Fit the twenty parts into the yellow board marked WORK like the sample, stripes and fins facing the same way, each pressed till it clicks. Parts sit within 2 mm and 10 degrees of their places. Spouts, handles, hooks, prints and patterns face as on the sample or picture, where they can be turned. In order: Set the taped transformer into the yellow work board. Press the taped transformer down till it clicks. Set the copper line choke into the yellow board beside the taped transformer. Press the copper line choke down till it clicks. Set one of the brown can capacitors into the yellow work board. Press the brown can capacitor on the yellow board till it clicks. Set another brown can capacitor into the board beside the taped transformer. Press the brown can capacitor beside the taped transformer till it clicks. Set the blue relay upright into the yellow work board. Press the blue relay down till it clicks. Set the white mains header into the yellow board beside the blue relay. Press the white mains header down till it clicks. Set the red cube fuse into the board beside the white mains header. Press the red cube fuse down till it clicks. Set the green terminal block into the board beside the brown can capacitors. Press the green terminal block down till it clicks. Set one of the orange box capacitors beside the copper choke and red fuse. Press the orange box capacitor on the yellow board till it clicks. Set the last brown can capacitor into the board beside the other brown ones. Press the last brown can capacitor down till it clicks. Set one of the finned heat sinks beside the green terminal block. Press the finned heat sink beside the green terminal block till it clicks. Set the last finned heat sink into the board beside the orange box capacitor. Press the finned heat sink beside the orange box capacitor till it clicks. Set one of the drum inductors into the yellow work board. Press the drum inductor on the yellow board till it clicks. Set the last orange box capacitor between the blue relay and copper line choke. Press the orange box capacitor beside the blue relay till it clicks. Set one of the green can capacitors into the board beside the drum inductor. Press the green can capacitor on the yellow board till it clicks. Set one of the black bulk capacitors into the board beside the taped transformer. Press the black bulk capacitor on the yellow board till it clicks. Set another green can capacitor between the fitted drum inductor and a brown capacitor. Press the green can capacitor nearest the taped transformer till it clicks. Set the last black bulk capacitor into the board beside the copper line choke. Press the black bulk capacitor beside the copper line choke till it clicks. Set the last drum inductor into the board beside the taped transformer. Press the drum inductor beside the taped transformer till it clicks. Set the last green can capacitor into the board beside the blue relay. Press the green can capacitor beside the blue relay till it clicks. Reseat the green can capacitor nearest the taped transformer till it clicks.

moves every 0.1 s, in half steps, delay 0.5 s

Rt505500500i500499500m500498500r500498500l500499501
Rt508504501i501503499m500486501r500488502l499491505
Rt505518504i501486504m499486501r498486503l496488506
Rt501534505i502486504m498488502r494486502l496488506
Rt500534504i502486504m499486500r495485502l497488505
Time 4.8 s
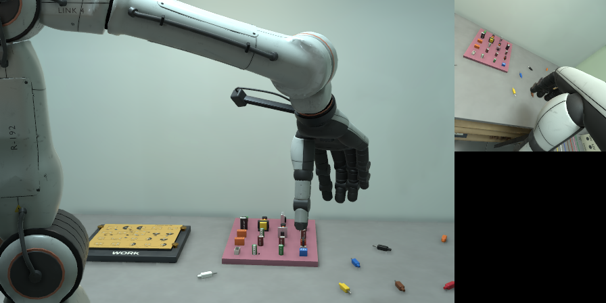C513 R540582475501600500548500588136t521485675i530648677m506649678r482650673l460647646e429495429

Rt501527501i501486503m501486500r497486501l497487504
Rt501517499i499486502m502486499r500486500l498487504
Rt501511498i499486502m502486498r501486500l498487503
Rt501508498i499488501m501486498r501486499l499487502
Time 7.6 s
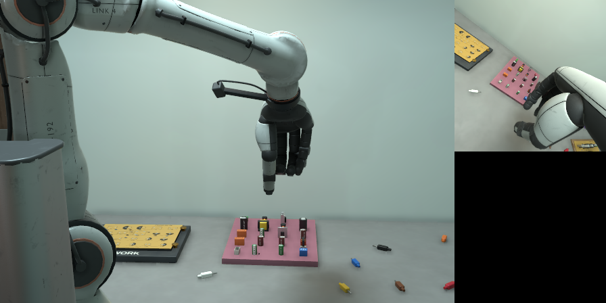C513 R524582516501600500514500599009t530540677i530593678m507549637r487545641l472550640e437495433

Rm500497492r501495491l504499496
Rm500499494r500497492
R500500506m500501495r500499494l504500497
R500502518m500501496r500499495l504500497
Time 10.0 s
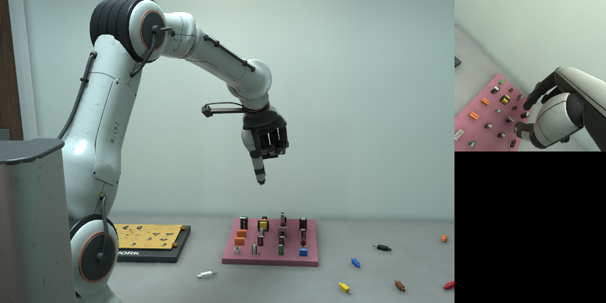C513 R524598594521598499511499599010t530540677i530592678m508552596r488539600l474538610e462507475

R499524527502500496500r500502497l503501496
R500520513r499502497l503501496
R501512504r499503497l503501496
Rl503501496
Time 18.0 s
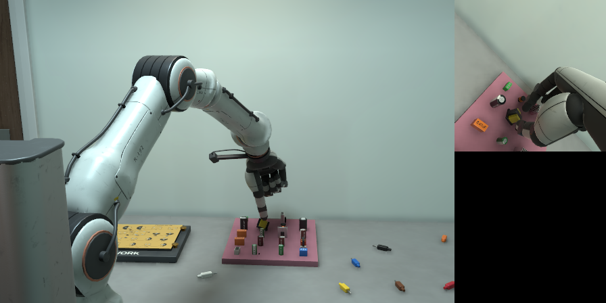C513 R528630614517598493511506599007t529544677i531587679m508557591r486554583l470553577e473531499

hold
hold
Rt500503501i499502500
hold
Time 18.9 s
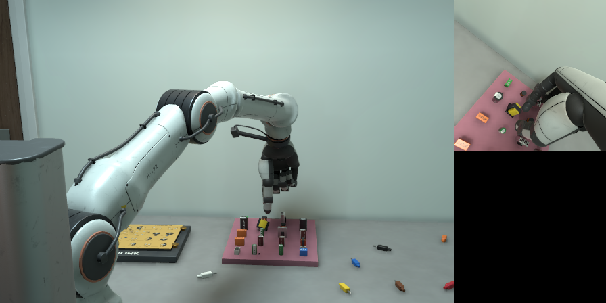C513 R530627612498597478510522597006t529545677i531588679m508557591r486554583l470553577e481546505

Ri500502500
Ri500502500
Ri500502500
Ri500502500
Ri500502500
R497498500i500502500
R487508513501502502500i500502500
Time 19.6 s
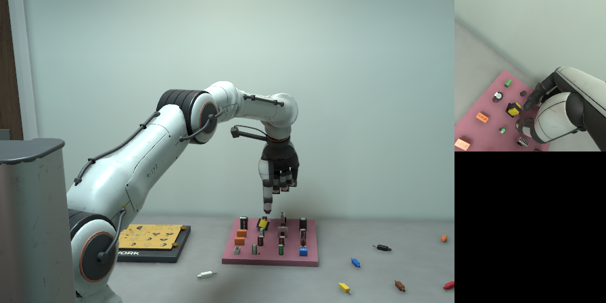C513 R530627612498597478510522597006t529547677i530593679m508557591r486554583l470553577e481546505

R482524525i500502500
R485544520i500502500
R494556505
R499542496
R499520496503500500500
R499502498
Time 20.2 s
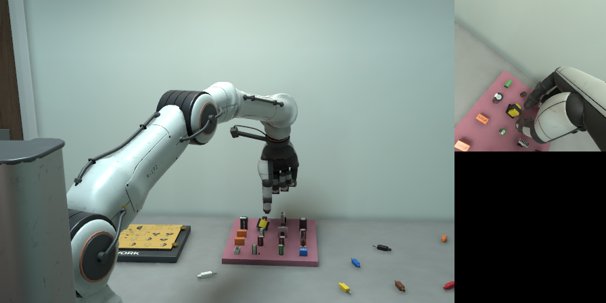C513 R529629614497598478511522597008t529547677i530596679m508557591r486554583l470553577e480549507

hold
hold
hold
hold
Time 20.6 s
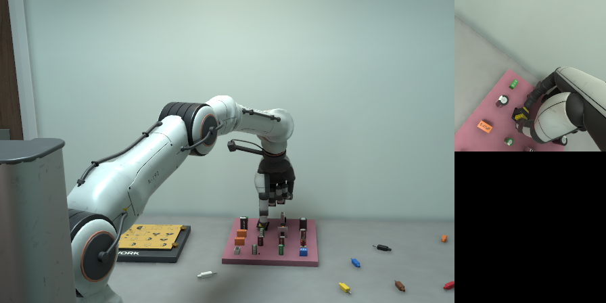C513 R528639615497597478511522597009t529547677i530597679m508557591r486554583l470553577e481552508

hold
hold
hold
Ri501498501
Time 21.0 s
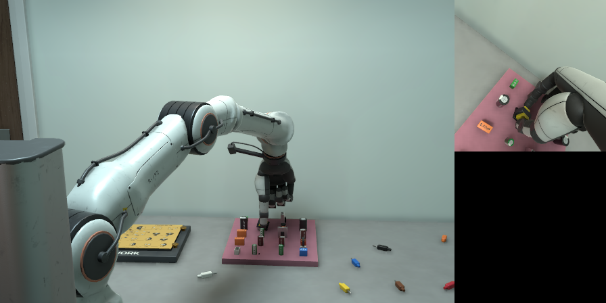C513 R528639615497598479511521597009t529547677i530597679m508557591r486554583l470553577e481552508

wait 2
Ri500498500
Ri500498500
Ri500498500
Ri500498500
Ri500498500
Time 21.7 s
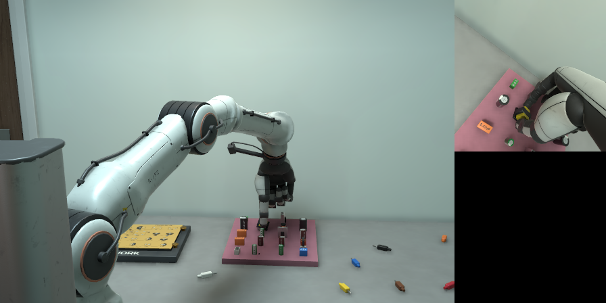C513 R528639615497598479511521597008t529547677i531596680m508557591r486554583l470553577e481552508

Ri500498500
Rt501500500i501498500
Rt501499500i501498500
Rt501498500i501498500
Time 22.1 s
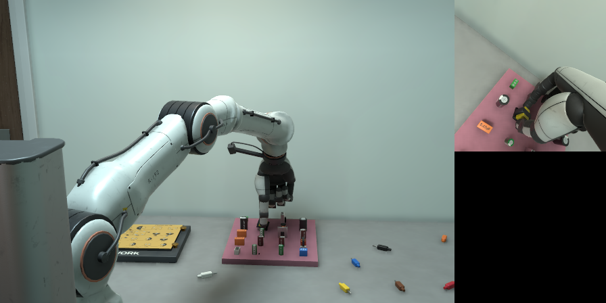C513 R528639615497598479511521597007t529547677i531594680m508557591r486554583l470553577e481552508

Rt501497500i500498500
hold
Rt499502500
Ri500499500
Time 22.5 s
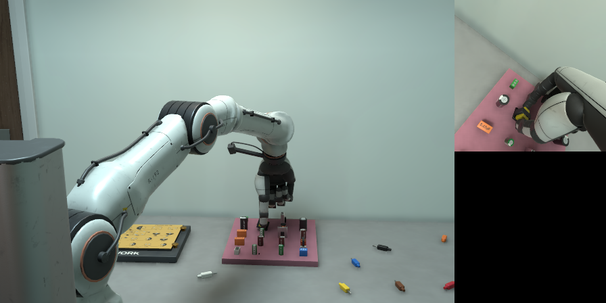C513 R528639615497598479511521597007t530546678i531592680m508557591r486554583l470553577e481552508

Rt499504500
R499496498t500504499
R499490498t501503499
R499482498t501501500
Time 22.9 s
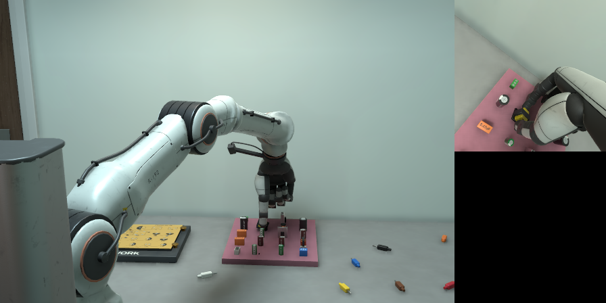C513 R528639615497598479511521597009t531544678i531591680m508557591r486554583l470553577e481552508

R499474498t501501500
R499476498
Rt501500500
hold
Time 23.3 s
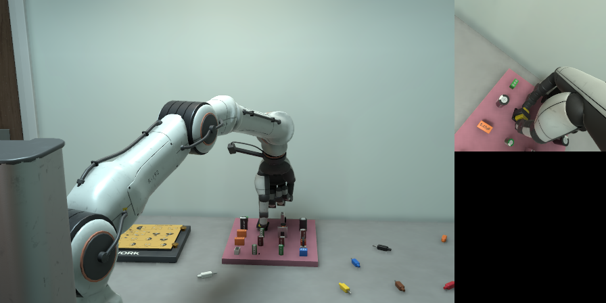C513 R528639615497598479511521597007t530546678i532592680m508557591r486554583l470553577e481551508

hold
hold
hold
hold
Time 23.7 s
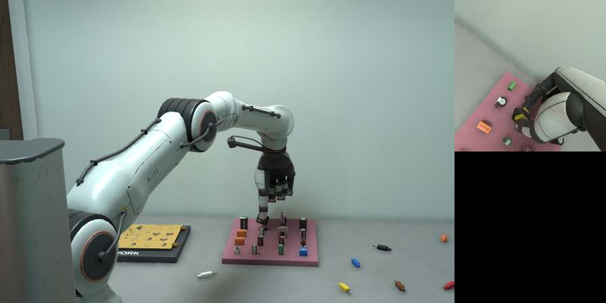C513 R528635616497598479511521597007t531546678i532591680m508557591r486554583l470553577e480550507

hold
hold
hold
hold
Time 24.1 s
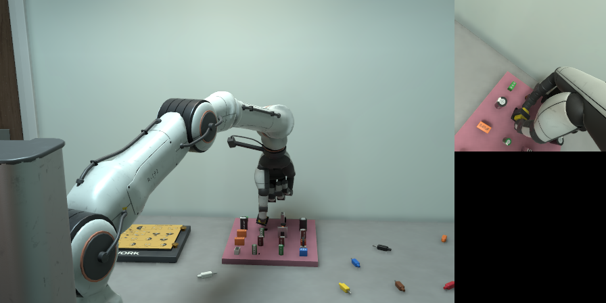C513 R528635616497598479511521597008t531545678i532591680m508557591r486554583l470553577e480550507

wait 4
R497482497
R495466497
R478450495503500497500
R455446493503498495500
R427448491505498493500
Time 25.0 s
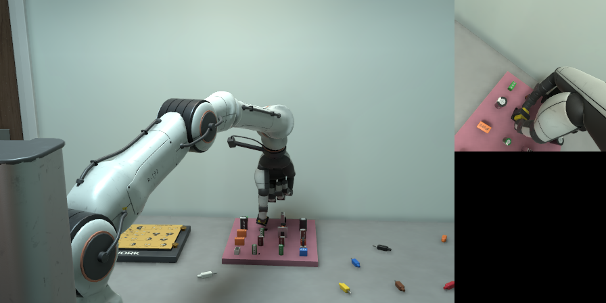C513 R528635616497598479511521597008t531545678i532591680m508557591r486554583l470553577e480550507

R406458487506498492500
R392468486508498491500
R386476486508498491500
R388484484508498491500
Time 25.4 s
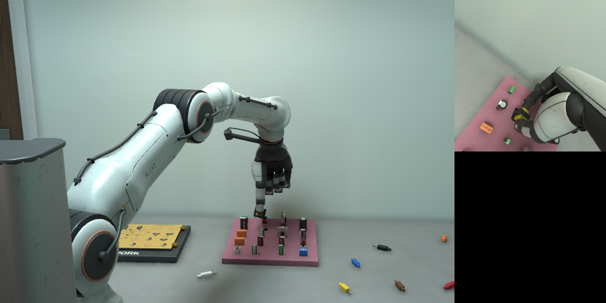C513 R523626615499598481511520597008t531545678i532591680m508557591r486554583l470553577e477541504

R388488484508498491500
R386490486508498494500
R386490486508498494500
R388492484506498492500
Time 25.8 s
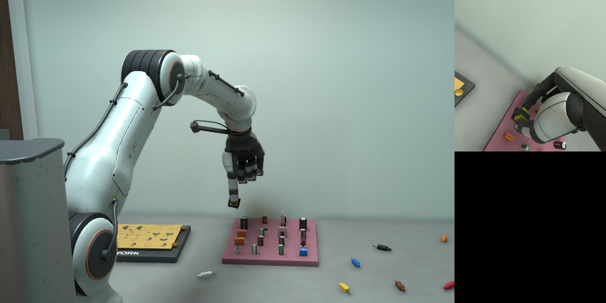C513 R501619613505599487511513599008t531545678i532591680m508557591r486554583l470553577e463522496

R389494483508498491500
R391500485508498491500
R395506486508500494500
R407514489506500495500
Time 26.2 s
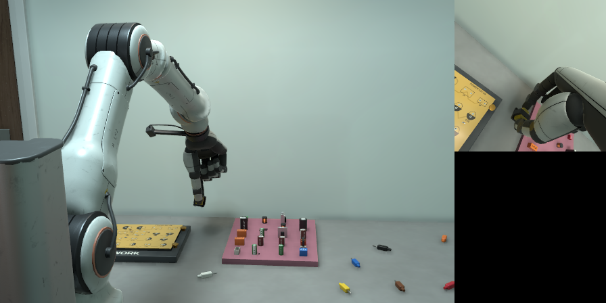C513 R476617610512599494510505599008t531545678i532591680m508557591r486554583l470553577e451512487

R426522489506500495500
R447530492505500496500
R464536494
R483530496
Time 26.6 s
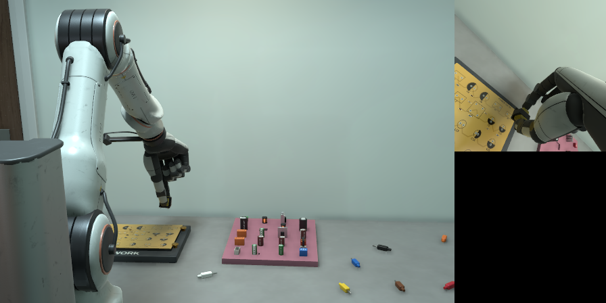C513 R452617608519598500509498600008t531545678i532591680m508557591r486554583l470553577e441508482

R496522495
R500510497
hold
R502498499502500499500
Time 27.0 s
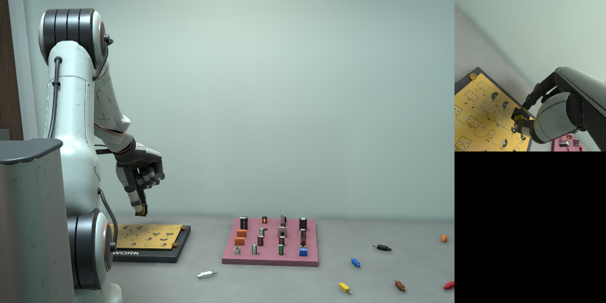C513 R440624607522597504509494599008t531545678i532591680m508557591r486554583l470553577e435508483

hold
hold
R502506499502500499500
R500514500502498496500
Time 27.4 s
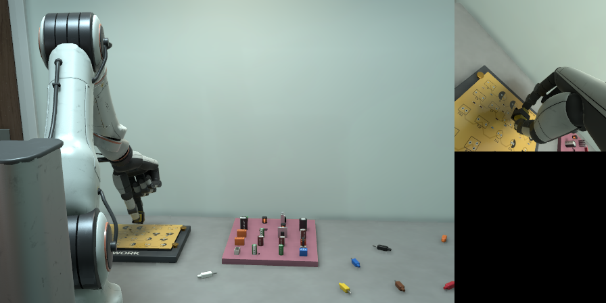C513 R439627607522597503509495599008t531545678i532591680m508557591r486554583l470553577e435509484

R499520498
R500520497
R502518499
R502516499
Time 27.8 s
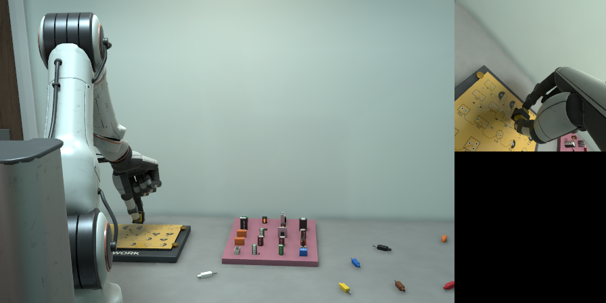C513 R439628607523597504509494599008t531545678i532591680m508557591r486554583l470553577e435510484

hold
hold
hold
hold
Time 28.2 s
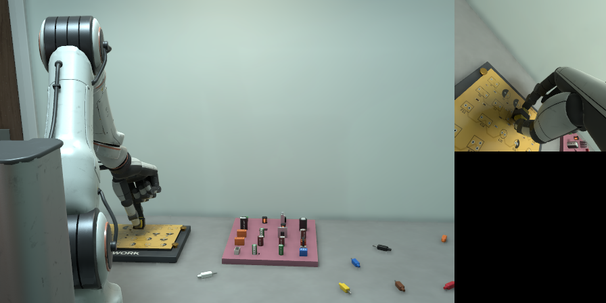C513 R439632607525597505508493599008t531545678i532591680m508557591r486554583l470553577e434511487

hold
hold
R503498497
hold
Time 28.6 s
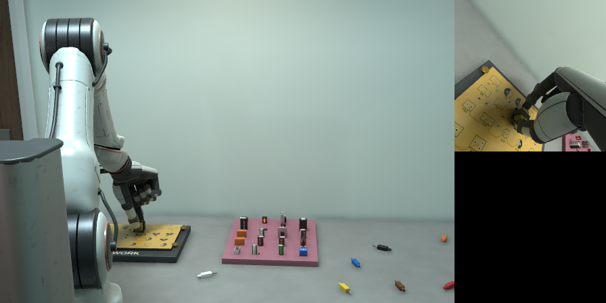C513 R439634607525597505508493599008t531545678i532591680m508557591r486554583l470553577e434512487

hold
R502498499
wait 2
R502500499
R500500500
R500502500499498498500
hold
R500502497
hold
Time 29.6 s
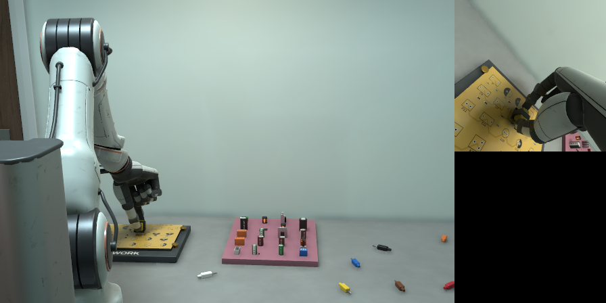C513 R439634607525597505508493599008t531545678i532591680m508557591r486554583l470553577e434512487

hold
hold
hold
R502496499
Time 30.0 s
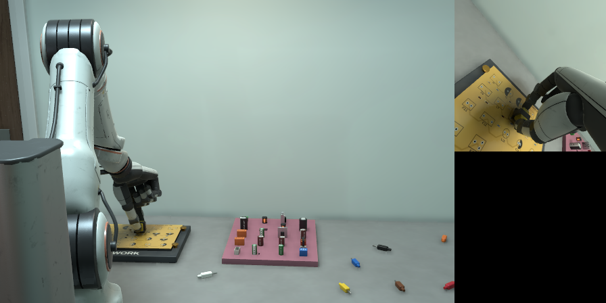C513 R439634607525597504507494600008t531545678i532591680m508557591r486554583l470553577e434512488

R500494497504502502500
R499494496506504500500
R499498496503504500500
R500502497
R503504497
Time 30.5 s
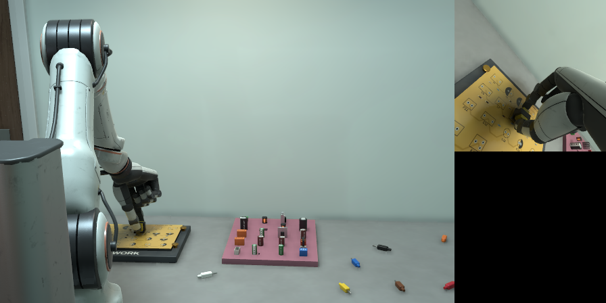C513 R439635607525597504507494600008t531545678i532591680m508557591r486554583l470553577e434512488

hold
R500500497
hold
hold
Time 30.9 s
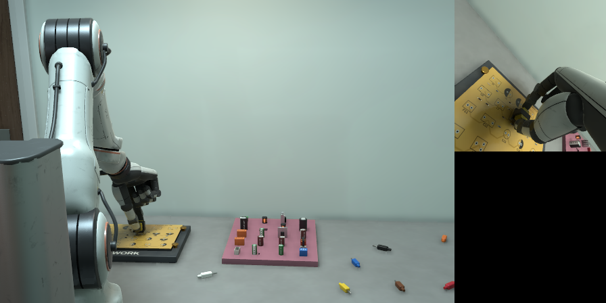C513 R439635607525597506509492599008t531545678i532591680m508557591r486554583l470553577e434512488

hold
Rt503496500i499502500
Rt504497499
Rt504497499i499502500
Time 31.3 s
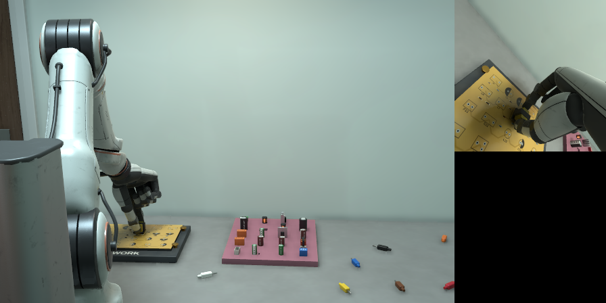C513 R439635607525597506509492599008t531545678i532591680m508557591r486554583l470553577e434512488

Rt499496500i499502500
Rt496497500i499502500
Rt495498500i500502500
Rt497500500i500502500
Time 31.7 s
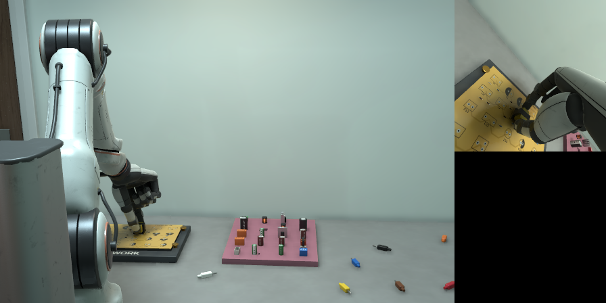C513 R439635607525597506509492599011t534543678i531592680m508557591r486554583l470553577e434512488

hold
hold
hold
hold
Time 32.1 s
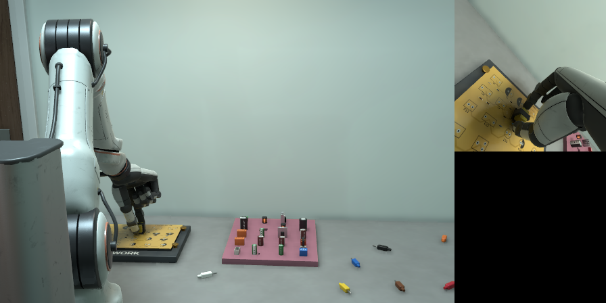C513 R439635607525597506509492599015t531539677i530595680m508557591r486554583l470553577e434512488

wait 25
R503488497501500502500i500498499
R503476497501500504500
R504472499499500508500i500497499
R505474503499500511500i500497499
R507482512500498516500i500498499
R508490516498498520500
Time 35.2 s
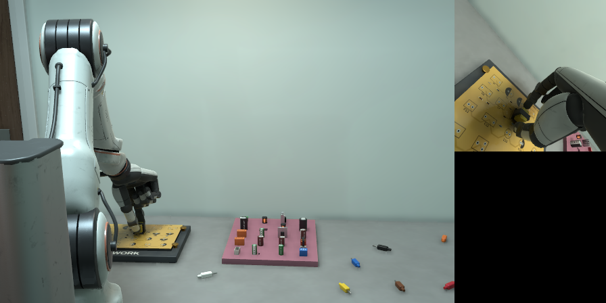C513 R439634607525597506509492599015t530540678i530595680m508557591r486554583l470553577e434512487

R510498521500498521500
R509500524501500520500
R508500522500500518500
R504502515500500513500
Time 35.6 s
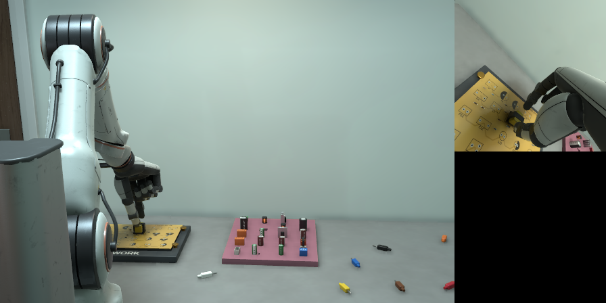C513 R439630608517598506509493599014t530540678i530592679m508557591r486554583l470553577e436510485

R504504505
R502508499
R500512497
R502516496
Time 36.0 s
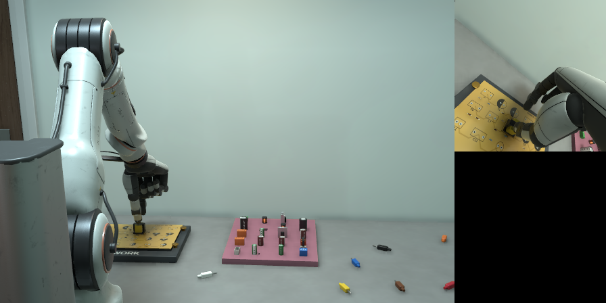C513 R440630613502600505509495599014t530540678i530592678m508557591r486554583l470553577e440513489

R502524493t499501499
R502532493t499501499
R505538493500500500500t499501499
R506538495t500500501
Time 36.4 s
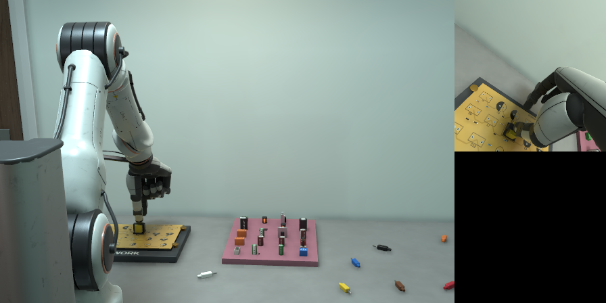C513 R440631614500600505509495599014t530540677i530592678m508557591r486554583l470553577e441513490

Rt502498502
Rt502497503
Rt501496504
Rt501499503
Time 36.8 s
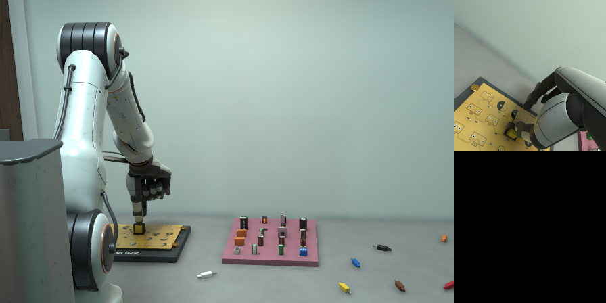C513 R440632614499600505509495599012t529541676i530592678m508557591r486554583l470553577e441514491

R508530494t503500500
R508518494t503500499
R522500492502506496500
R539480488503516495500
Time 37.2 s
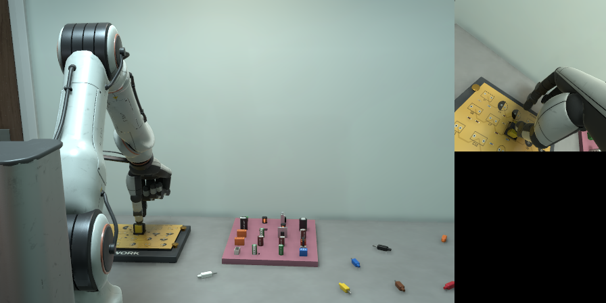C513 R440632614499600504509496599012t529542677i530592678m508557591r486554583l470553577e441514491

R560470481503526495500t501498501
R574470477502532493500t499499500
R588480474499538493500t498500500
R596486472496542493500
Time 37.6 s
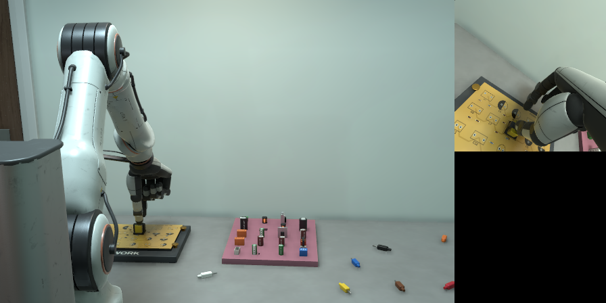C513 R441632613500600503511497599010t532543677i530592678m508557591r486554583l470553577e441513490

R602492469495544491500
R605496469495546491500
R603498471495546491500
R605498469492546491500
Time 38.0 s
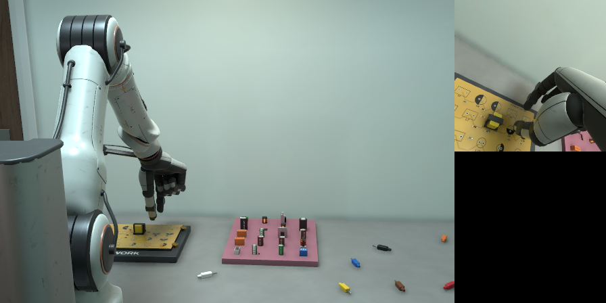C513 R457627609504600504533495594011t531542677i530592678m508557591r486554583l470553577e443510485

R605498469492546491500
R605498469494546492500
R605500469492546494500
R605498469492546494500
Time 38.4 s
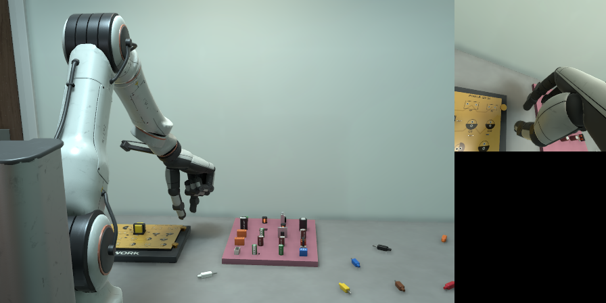C513 R479626602508600499562496578011t530542677i530592678m508557591r486554583l470553577e446510486

R605500469491546495500
R608500470491546495500
R603502471492546496500
R602504472492544496500
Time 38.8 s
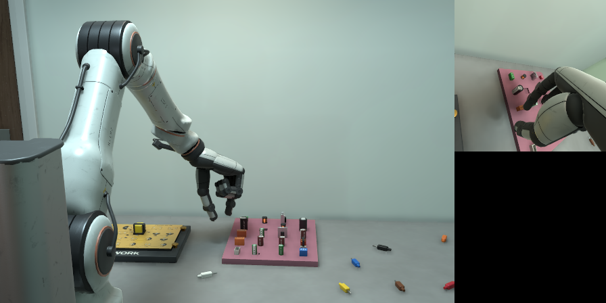C513 R502626596510599491585497553011t530542677i530592678m508557591r486554583l470553577e451515490

R595508473492540496500
R583512475493536498500
R566516479494530500500
R551520483494522500500
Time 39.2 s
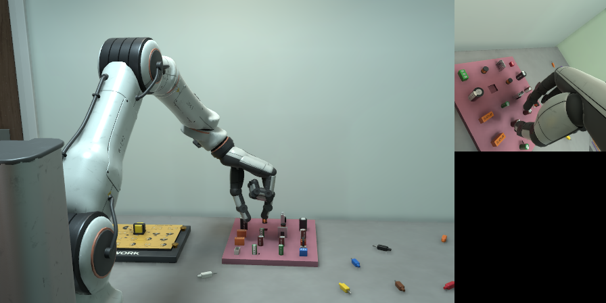C513 R524626589507598482598497521011t530542677i530592678m508557591r486554583l470553577e459523498

R535522489496514498500
R519520492499508498500
R506514495
hold
